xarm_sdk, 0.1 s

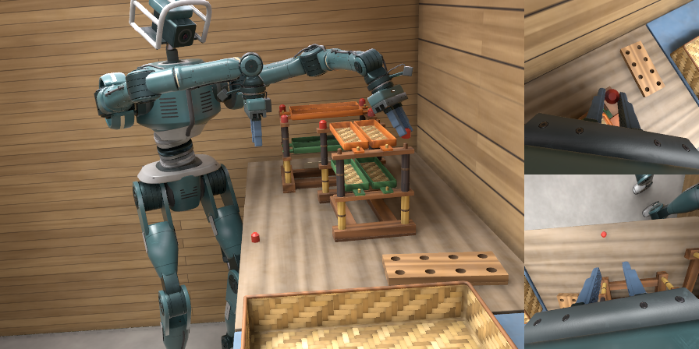R 490 75 1094, 0 -1 -100, -95 30 -1, 37. L 707 413 1103, 49 19 -85, 36 -93 0, 23. Base. Camera 1828 -534 1478, -86 40 -31, 44 90 -8
right.set_servo_cartesian([490.0, 74.8, 1093.7, -179.7, -0.3, -107.3])
right.set_gripper_position(290)
left.set_servo_cartesian([707.2, 413.1, 1102.9, -179.8, -31.8, 21.1])
left.set_gripper_position(176)
base.move(0.0, 0.0, 0.0)

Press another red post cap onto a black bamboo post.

right.set_servo_cartesian([490.1, 74.8, 1093.6, -179.7, -0.4, -107.4])
left.set_servo_cartesian([707.1, 412.6, 1103.0, -179.7, -31.9, 21.0])
left.set_gripper_position(4)
base.move(0.0, 0.1, 0.0)
